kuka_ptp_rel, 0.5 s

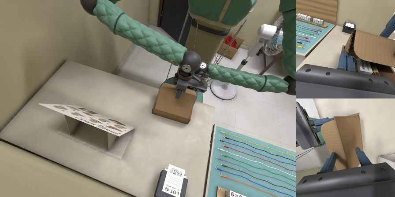R joints 75 30 -100 116 69 -80 -10, 592 11 977, 2 0 -100, 99 16 2, 61. L joints 24 39 -79 124 -41 -90 92, 562 102 906, 93 17 -32, 18 -98 2, 2. Torso joints 865. Base. Camera 1101 50 1641, -50 -20 -84, -45 89 5

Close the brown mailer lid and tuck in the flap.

R: PTP_REL {A1 0.04, A2 0.06, A3 0.44, A4 -0.01, A5 1.44, A6 -0.43, A7 -0.50}
R: GRIP(60.8)
L: GRIP(0.3)
